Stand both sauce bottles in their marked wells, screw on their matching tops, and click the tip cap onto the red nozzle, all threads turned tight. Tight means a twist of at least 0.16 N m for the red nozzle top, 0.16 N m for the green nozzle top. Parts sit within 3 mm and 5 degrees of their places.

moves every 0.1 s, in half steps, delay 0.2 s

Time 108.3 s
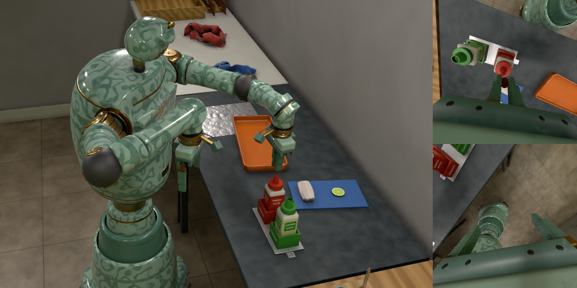C535 R489733542500600500468500405110e439684491 L556749578500600501466499594014e533713643

hold
hold
hold
hold
hold
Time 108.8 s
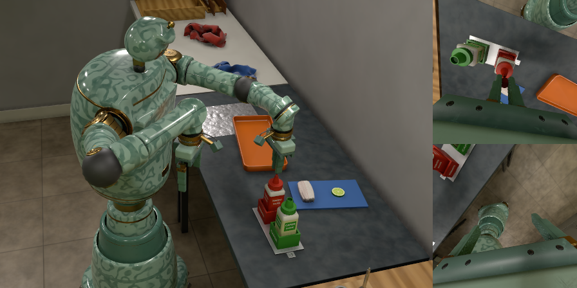C535 R489733542500600500468500405110e439684491 L556751578500600500465500594014e533714643

L500500502
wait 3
L500508500
L500516500
L500518500
L500514500
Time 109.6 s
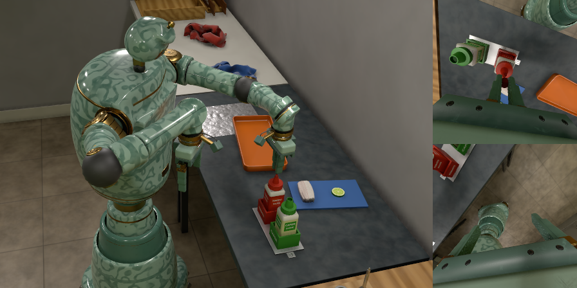C535 R489733542500600500468500405110e439684491 L557751578500600500465500594014e533715644

L498510500
L498508500
hold
hold
